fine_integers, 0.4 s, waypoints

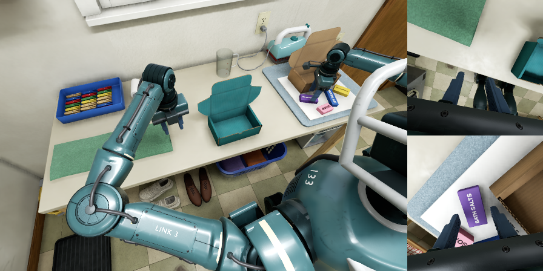R 464 -404 62, -1 0 -100, 81 -59 -1, 56. L 459 274 199, 0 -1 -100, -1 -100 1, 40. Base. Camera 86 320 705, 50 -21 -84, -41 -91 -2
46392,-40361,6223,-27971,-14278,196,5625,45897,27416,19900,31338,-187,75,4012,0,0,0

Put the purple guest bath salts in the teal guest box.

46424,-40329,3536,-27785,-14671,171,5625,45895,27380,19949,31335,-192,83,4012,2,17,0
